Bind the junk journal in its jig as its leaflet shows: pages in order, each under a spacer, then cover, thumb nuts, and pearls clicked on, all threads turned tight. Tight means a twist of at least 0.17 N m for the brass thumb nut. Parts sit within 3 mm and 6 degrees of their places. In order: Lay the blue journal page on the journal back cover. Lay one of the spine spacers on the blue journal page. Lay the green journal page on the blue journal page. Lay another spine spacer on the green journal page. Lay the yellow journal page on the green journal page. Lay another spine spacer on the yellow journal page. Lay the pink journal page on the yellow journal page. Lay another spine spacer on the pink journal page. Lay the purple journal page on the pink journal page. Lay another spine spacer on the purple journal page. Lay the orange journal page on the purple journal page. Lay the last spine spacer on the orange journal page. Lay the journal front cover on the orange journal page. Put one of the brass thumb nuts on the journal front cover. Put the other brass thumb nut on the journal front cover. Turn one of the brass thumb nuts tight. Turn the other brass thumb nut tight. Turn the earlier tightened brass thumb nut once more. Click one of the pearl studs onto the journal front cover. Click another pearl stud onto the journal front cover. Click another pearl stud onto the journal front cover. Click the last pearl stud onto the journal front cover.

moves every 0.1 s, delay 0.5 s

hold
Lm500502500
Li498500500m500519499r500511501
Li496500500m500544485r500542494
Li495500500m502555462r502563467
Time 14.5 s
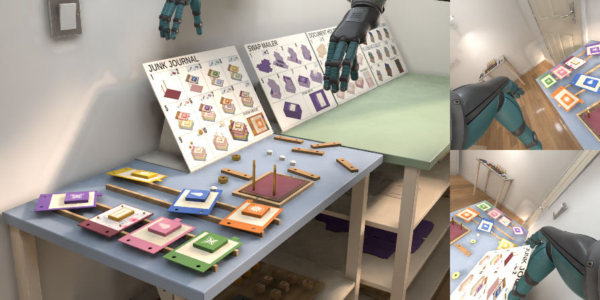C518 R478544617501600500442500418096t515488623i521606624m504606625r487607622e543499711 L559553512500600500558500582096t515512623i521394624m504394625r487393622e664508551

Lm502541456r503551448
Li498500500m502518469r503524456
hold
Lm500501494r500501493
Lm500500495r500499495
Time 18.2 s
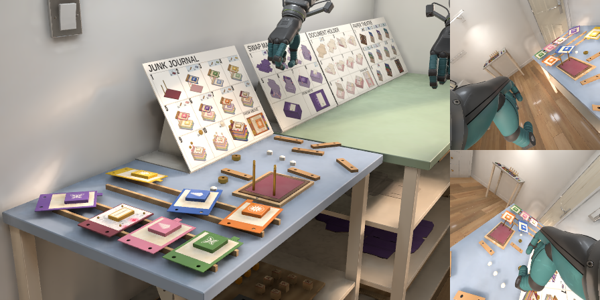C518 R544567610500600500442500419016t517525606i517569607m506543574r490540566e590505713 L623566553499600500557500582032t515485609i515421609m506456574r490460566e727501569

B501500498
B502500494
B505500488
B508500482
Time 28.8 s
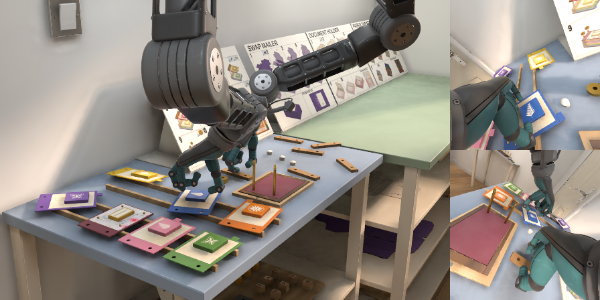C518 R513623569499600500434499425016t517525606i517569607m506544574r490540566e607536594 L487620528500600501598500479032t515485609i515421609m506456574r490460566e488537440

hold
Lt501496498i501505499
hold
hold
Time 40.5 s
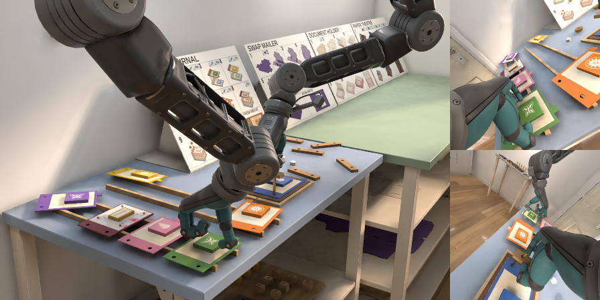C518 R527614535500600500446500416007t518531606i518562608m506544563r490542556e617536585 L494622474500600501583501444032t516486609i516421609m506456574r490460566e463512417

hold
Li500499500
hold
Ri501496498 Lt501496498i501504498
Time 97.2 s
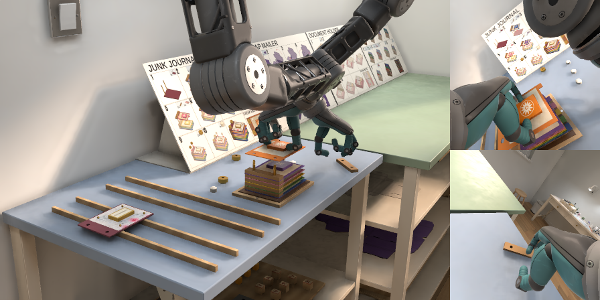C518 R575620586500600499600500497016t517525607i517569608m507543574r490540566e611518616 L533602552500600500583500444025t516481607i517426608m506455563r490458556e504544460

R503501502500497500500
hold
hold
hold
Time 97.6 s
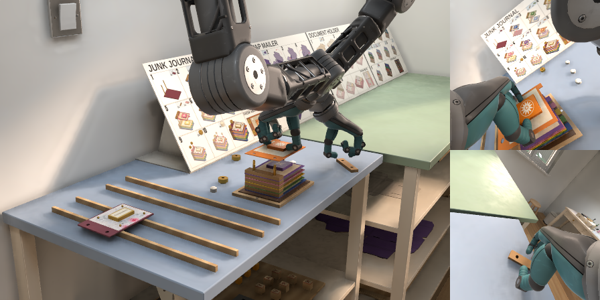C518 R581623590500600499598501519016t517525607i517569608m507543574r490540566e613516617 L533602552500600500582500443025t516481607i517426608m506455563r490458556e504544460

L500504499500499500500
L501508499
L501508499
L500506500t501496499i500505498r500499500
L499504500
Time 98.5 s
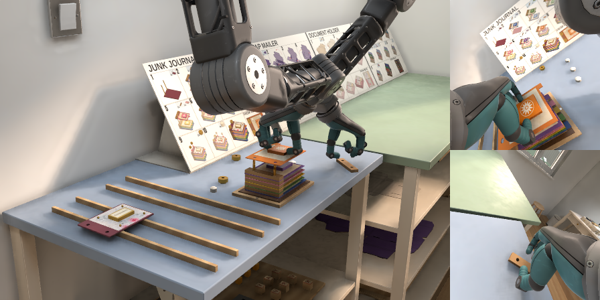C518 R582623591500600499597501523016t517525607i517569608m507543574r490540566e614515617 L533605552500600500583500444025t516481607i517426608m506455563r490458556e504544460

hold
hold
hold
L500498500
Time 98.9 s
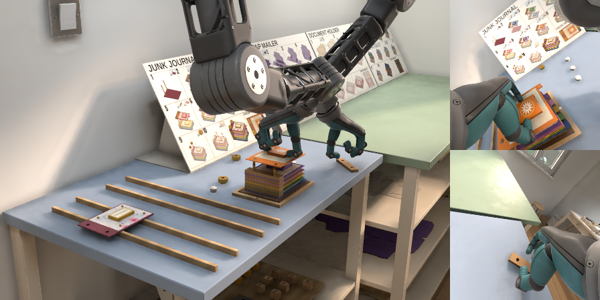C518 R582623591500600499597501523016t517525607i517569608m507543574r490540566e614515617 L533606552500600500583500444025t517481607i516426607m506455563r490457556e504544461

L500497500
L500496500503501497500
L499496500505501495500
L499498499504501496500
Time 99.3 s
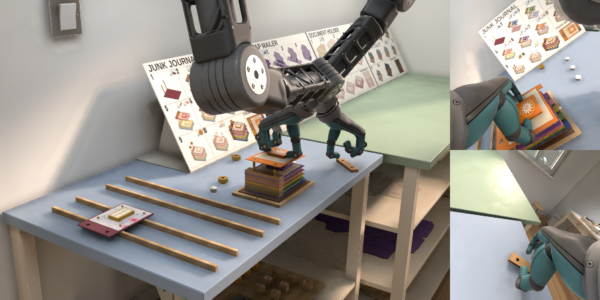C518 R582623591500600499597501523016t517525607i517569608m507543574r490540566e614515617 L533607552500600500583500444025t517481607i516426607m506455563r490457556e504544461

hold
L501502501
L500503500
L499503500
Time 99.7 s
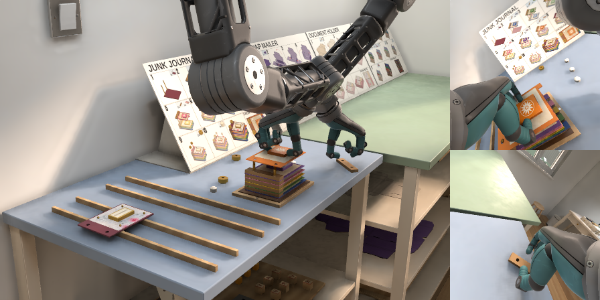C518 R582623591500600499597501523016t517525607i517569608m507543574r490540566e614515617 L533605552503600503582499443025t517481607i516426607m506455563r490457556e504544460

L500503500
hold
hold
hold
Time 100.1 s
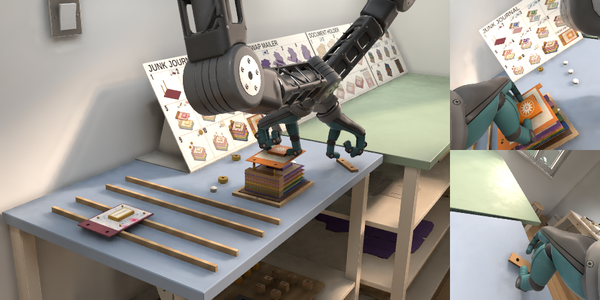C518 R582623591500600499597501523016t517525607i517569608m507543574r490540566e614515617 L533606552505600505582499443025t517481607i516426607m506455563r490457556e502544458

R500505501 L499507500
R500510502501500500500 L499514499
R500511501 L499515499500501500500
R500509500 L500509500
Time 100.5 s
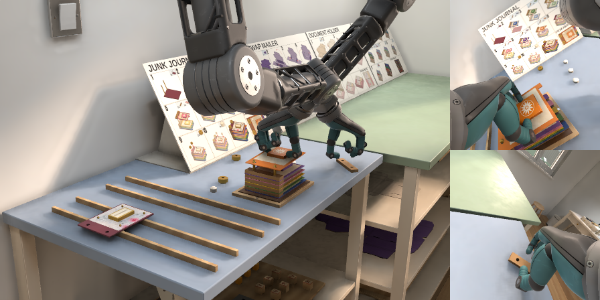C518 R582623591500600499597501523016t517525607i517569608m507543574r490540566e614515617 L533607552505600505582499443025t517481607i516426607m506455563r490457556e502544458

R501506500
R500504500
hold
hold
hold
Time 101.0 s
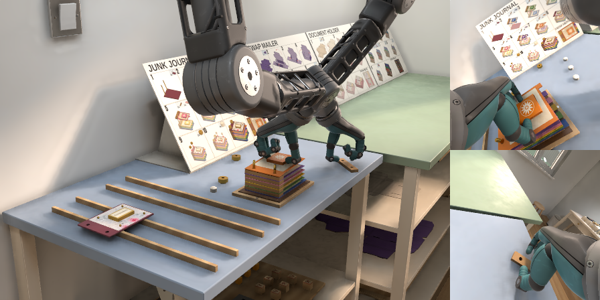C518 R582626591500600500597500523016t517525607i517569608m507543574r490540566e612517616 L533611552505600505582499442025t517481607i516426607m506455563r490457556e501544459

Rt501505500i501495500 Lt499498500i500502500
Lt500500499i500501500
Ri500495500 Lt499502501i500498500
Ri500495500 Lt500504502i500496500
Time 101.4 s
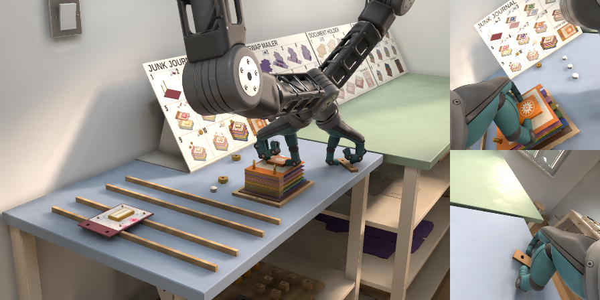C518 R582628591500600500597500523016t517525607i517569608m507543574r490540566e612518615 L533612552505600505582499442025t517481607i516426607m506455563r490457556e501544459

Rt500501500i500495500 Lt499505503i499496501
Rt500502500i500497500
Rt500500499i500499499 Lt500503502
R500501500t500502498i501497498m500500497r500500498 Lt500503502
R500499500t500503498r500500497 L500500499
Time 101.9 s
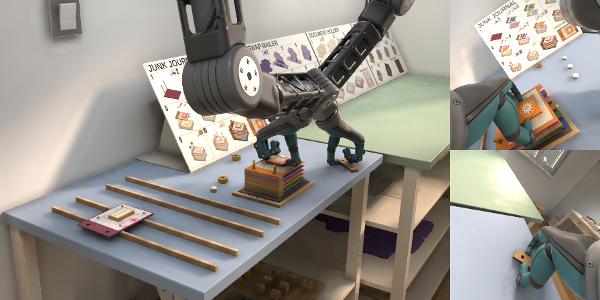C518 R582628591500600500597500523009t518529607i518564608m507543574r490540566e612518615 L533612552505600505582499442027t516482607i516425608m506455563r490457556e501544459

R500495499t501505498i501495498m500500497 L500496499t500503502e497501500
R499490498500502500500m500500497r500500497 L500488498e496500497
R497485496500504500500m500500497r500500497 L498478498t500500499i500499501m500500502r500501502e497499494
R494484493500508500500i501494498m500500497 L489474493m500501506r500501505e493497487
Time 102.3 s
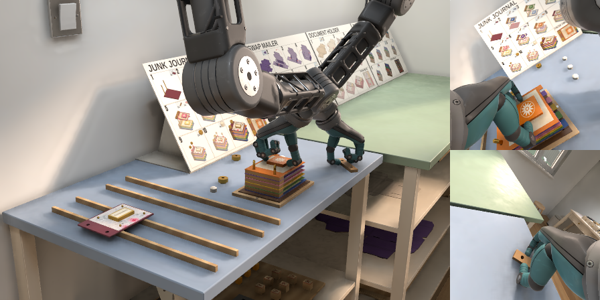C518 R582628591500600500597500523008t518529607i518562608m507543574r490540566e612517615 L533611552505600505582499442032t516485609i516421609m506455563r490457556e501544459

R490486489500513500500m500500497r500500497 L476478486m500502507r500501505e483496480
R487490486500516500500 L463488479499500501500m500501507r500501505e473494475
R484491485500518500500m500500497r500501497 L456500475m500500506r500501505e467491473
R485492485500519500500 L454508473499499501500r500501504e464489473
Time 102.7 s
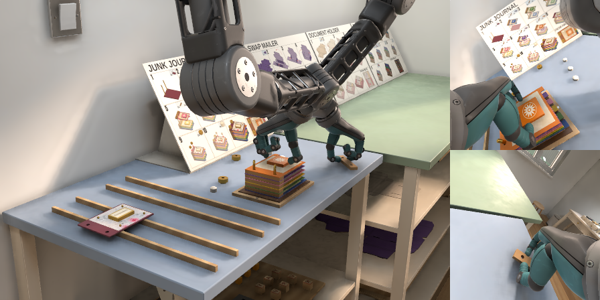C518 R581625591500600500598500521007t518531606i518562608m507544570r490540562e612517616 L533608551505600505581499442034t516488611i516421609m506455563r490457556e500544459

R485492485500519500500 L453511473r500501503
R485492484499519500500t499503498m500501498r500501499 L452511473499500501500m500500501
R485492484499519500500 L453512473499500501500
R484492484500519500500 L453512473
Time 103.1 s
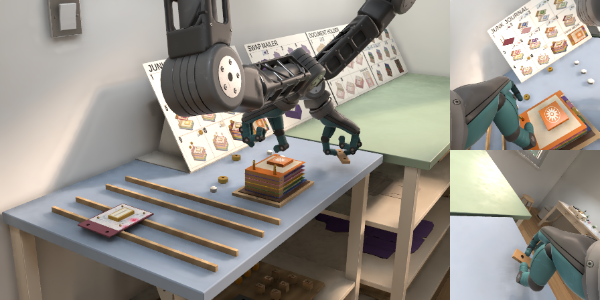C518 R577620586499600500600501503007t518531606i518562608m507544566r490541559e613516616 L522601545505600504581499442033t516487609i516420610m506457571r490458562e494543451

R485492484500519500500 L453511474499499501500e464478482
R485492484500519500500 L452511473e464477484
R486492485500519500500 L452511474499500501500e466475486
R485492485500519500500 L454512473499500501500e469474487
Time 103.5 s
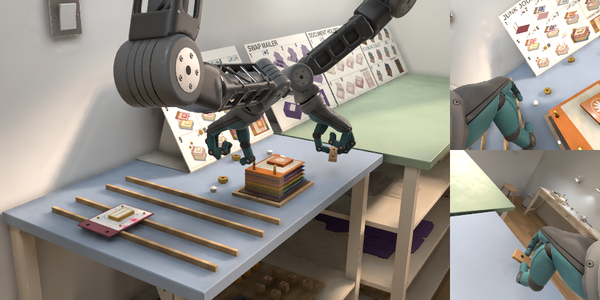C518 R571616580500600500597500476007t518531606i518562608m507544564r490542557e612518615 L503605534504600503582499442033t516487609i516420610m506457574r490460566e479537440

R485491485500519500500 L453512473e471474489
R485492484499519500500 L453512473e473474490
R485492484499519500500 L453511473499500501500e475474493
R485492485500520500500 L456510475e479477495
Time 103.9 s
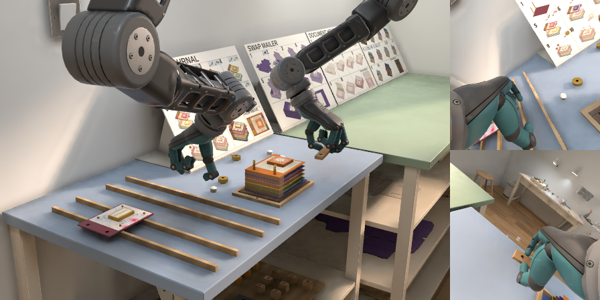C518 R565613574500600500587500451007t518531606i518562608m507545563r490542556e611520614 L483610524503600502582499443033t516487609i516420610m506457574r490460566e465528433

R485492485500520500500 L462509479499499501500e483481497
R485492485500519500500 L472507483
R485491484500519501500 L482505489500500501500
R485491484500519501500 L489503493
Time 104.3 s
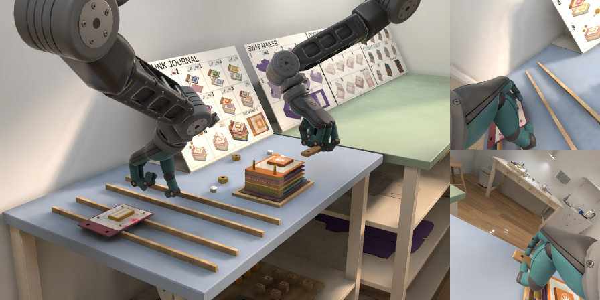C518 R559610567500600500570500429007t518531606i518562608m507545563r490542556e612522612 L464615513502600502582500443033t516487609i516420610m506457574r490460566e452518428

R486492485500519500500
R485492485499519500500
R485492485499519500500
R486491484500519500500
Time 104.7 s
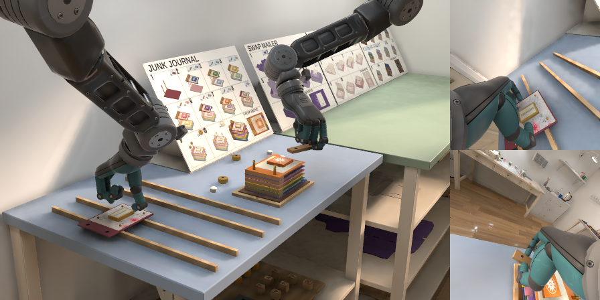C518 R552606561501600500548500412007t518531606i518562608m507545563r490542556e613523610 L449618505500600501583500444033t516487609i516420610m506457574r490460566e445509426

R485491484500519500500
R485492484500519501500
R485492485500519501500
R485492485500519500500
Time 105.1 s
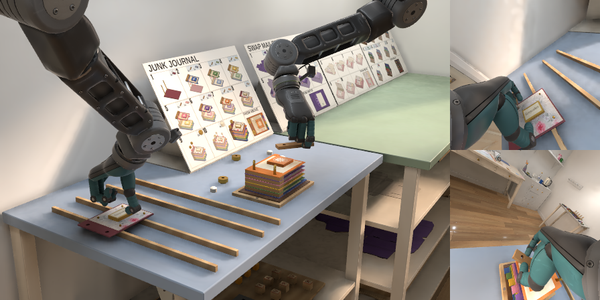C518 R546603555500600499523499403007t518531606i518562608m507545563r490542556e614524608 L447618504500600501582501443033t516487609i516420610m506457574r490460566e444508426

R485493484500519500500
R485494484500519501500
R486496484500519501500
R486499485500519500500
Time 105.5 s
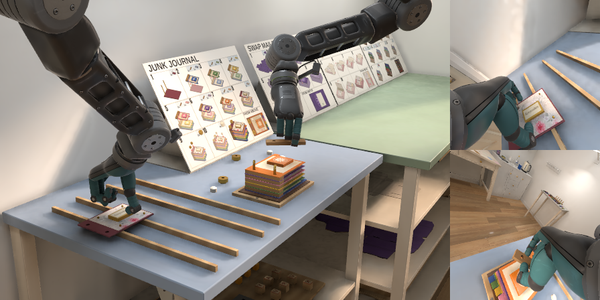C518 R540599549500600499496499400007t518531606i518562608m507545563r490542556e616525605 L448618504500600501582501443033t516487609i516420610m506457574r490460566e444508426

R485502485500519500500
R487508487500517501500
R491515489500512501500
R495517494500507500500
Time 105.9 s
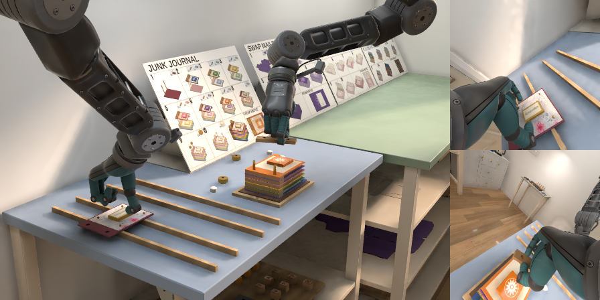C518 R534596542500600499469499405007t518531606i518562608m507545563r490542556e618528601 L448618504500600501582501443033t516487609i516420610m506457574r490460566e444508426

R497514498500504500500
R499508500t501503499i501494497r500501499
R500504500
hold
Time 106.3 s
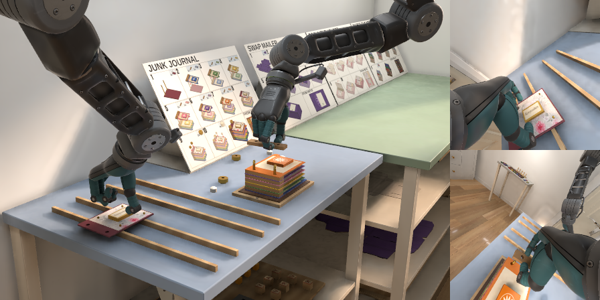C518 R528598536500600499446499416007t518531606i518562608m507545563r490542556e620531594 L448618504500600501582501443033t516487609i516420610m506457574r490460566e444508426

hold
hold
R500503500500498500500
R500506500500496500500
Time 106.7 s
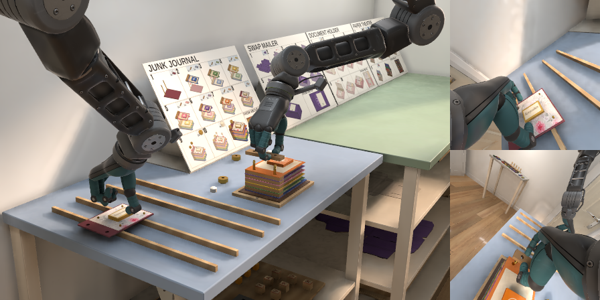C518 R527603535500600499442499419007t518531607i518562608m507545563r490543556e619533590 L448618504500600501582501443033t516487609i516420610m506457574r490460566e444508426

R499507500
R499505499
R500504499
R501504500
R500504501
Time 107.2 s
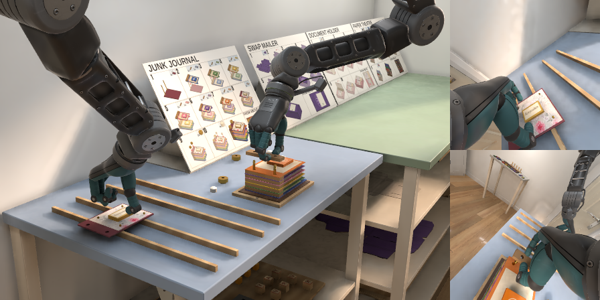C518 R527604535500600499443499418007t519531607i518561608m507545563r490543555e619533590 L448618504500600501582501443033t516487609i516420610m506457574r490460566e444508426

R500503500
hold
hold
hold
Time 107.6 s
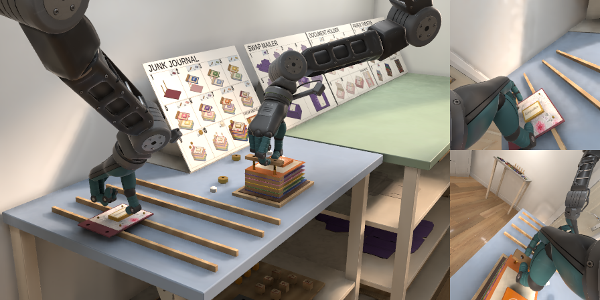C518 R527606535500600499445499417007t519531607i518561608m507545563r490543555e618534590 L448618504500600501582501443033t516487609i516420610m506457574r490460566e444508426

R500507501 L500502500t500495497i501505498
R500513501 L500504500
R500513500 L500505500t500495498
R500508500 L500505500
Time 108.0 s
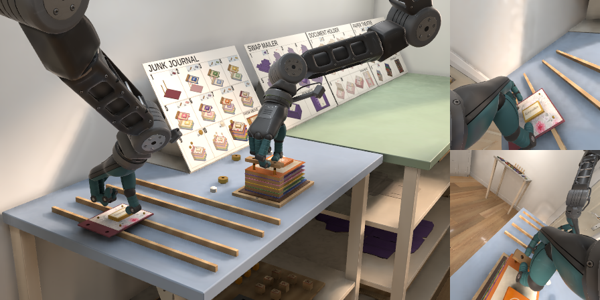C518 R527607535500600499445499417007t519531607i518561608m507545563r490543555e618534590 L448618504500600501582501443033t516487609i516420610m506457574r490460566e444508426

L500505501t500497499i500503499m500500499
R500501500 L500505501t500499500i500501500m500500501
L500506500i500502500m500500499
L500506499i500500501m500500501
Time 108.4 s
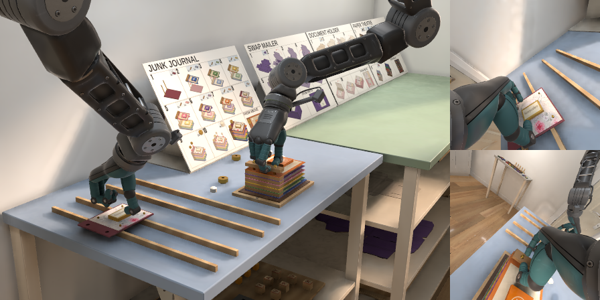C518 R527611535500600499445499417007t519531607i518561608m507545563r490543555e617535590 L448619504500600501582501443027t516482607i516425608m506457574r490460566e445509426

L500506500t500499500i500503500m500500499
L500504500t501500500i500499500m500500501
L500502500i500499500
L500501500
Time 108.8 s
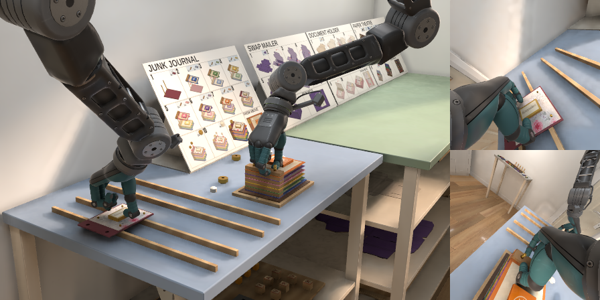C518 R527612535500600499445499417007t519531607i518561608m507545563r490543555e617535590 L448621504500600501582501443023t516480606i517427607m506457574r490460566e446510427

hold
hold
Rt499502499i500495498 Lt500495500i500505500
Rt500501499i500498499
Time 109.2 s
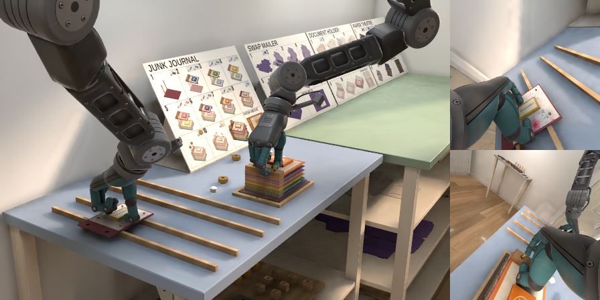C518 R527612535500600499445499417007t519531607i518561608m507545563r490543555e617535590 L448624504500600501582501443022t517480607i517428608m506457574r490460566e447512427

Rt500499500i500501500 L500500500t500495500i501505500
Rt500496500i500503500 Li500505500
Rt500494500i500505500
Rt499491500i499510500m500499505r500498504 Lt500498500i500500501
Rt498493500i499508500m500500506r500497506 Lt500501499i500501499m500500499
Rt497493501i499504500m500500506r500498508 Lt500498498i501503498m500500497r500500498
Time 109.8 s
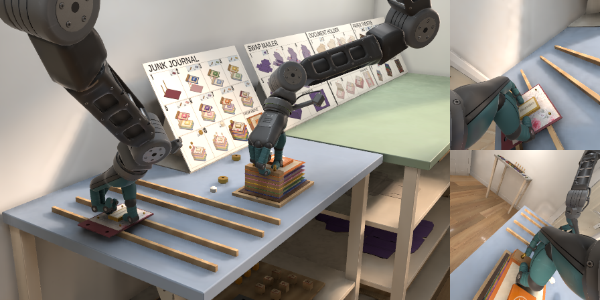C518 R527612535500600499445499417007t519531607i518562608m507545563r490543555e617535590 L448624504500600501582501443017t517476607i517431607m506457575r490460566e447512427

R501500502t498494500m500500506 Li501505498r500500497
R501497503t498494500m500499505r500500504 Lt501496499i501505499m500500497
R501492503 Lm500500497r500500497
R501484502r500500502 Lt500496499i500505499m500500497r500500497
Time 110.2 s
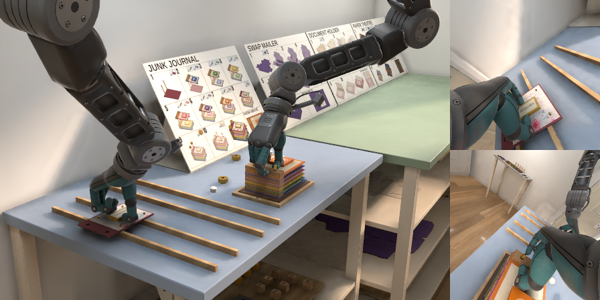C518 R527612535500600499445499417017t519525606i517570608m507544566r490542557e617535589 L447624504500600501582501443014t517474607i517433608m506457575r490460566e447512427

R498477501500499500500t501503500 Lm500500497
R492474506500496500500t501504500 Li501505498m500500497r500500497
R485477513500492500500
R477494521500488500500 Lm500500497r500499497
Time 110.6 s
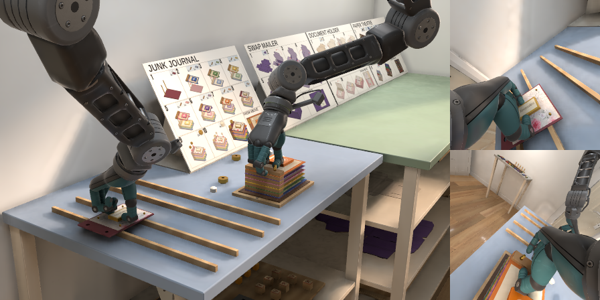C518 R527611535500600499445499417023t516519606i517571608m507543573r490540565e617535589 L447624504500600501582501443013t518474606i518435607m506457571r490460563e447512427

R471512526500485500500t500501500
R468524527500484500500 Lm500500497
R469527527500484500500 Lm500499498r500499499
R470528527500484500500
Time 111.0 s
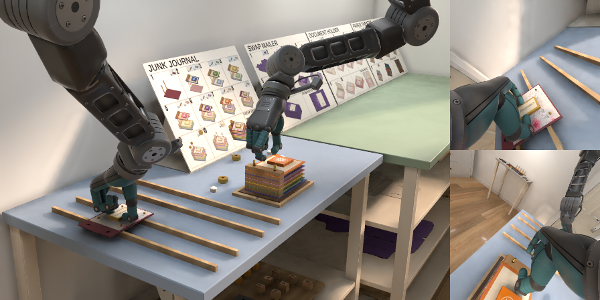C518 R525602537500600499448499415021t517521606i517571608m507543574r490541566e617534592 L448624504500600501582501443013t518473607i517434608m506456567r490459559e447512427

R471527526500485500500
R475525522500487500500
R481522517500490500500
R488518511501494500500
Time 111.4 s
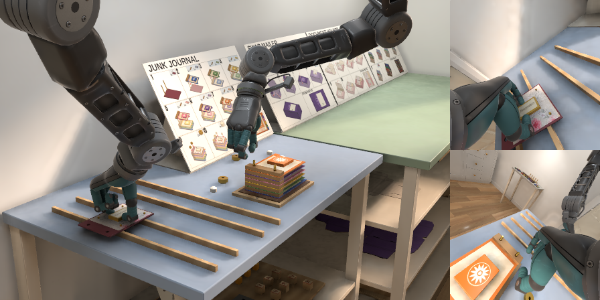C518 R514607547500600499467499406020t517522606i517571608m507543574r490541566e603535598 L447624504500600501582501443013t518473607i518434608m506456564r490459557e447512427

R494513505
R499507502
R500503500500500501500
hold
